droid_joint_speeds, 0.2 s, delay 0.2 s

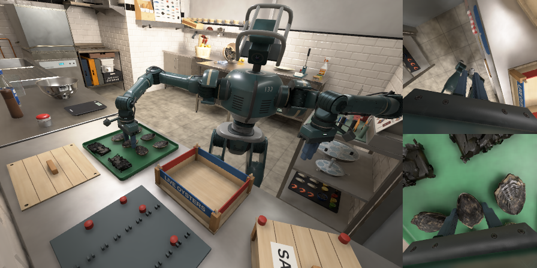R joints 77 104 -88 104 -89 78 32, 291 -554 21, 1 0 -100, -54 -84 -1, 54. L joints 111 54 -95 119 -74 94 -89, 379 202 166, 1 0 -100, 44 -90 1, 14. Torso joints 381. Base. Camera 974 -116 543, -85 -11 -51, -17 98 8

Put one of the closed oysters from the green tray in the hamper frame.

[0.07, 0.05, 0.29, 0.05, 0.07, 0.35, 0.01, 0.56, 0.00, 0.00, 0.00, 0.00, 0.00, 0.00, 0.00, 0.88, 0.000, 0.000, 0.000, 0.00]
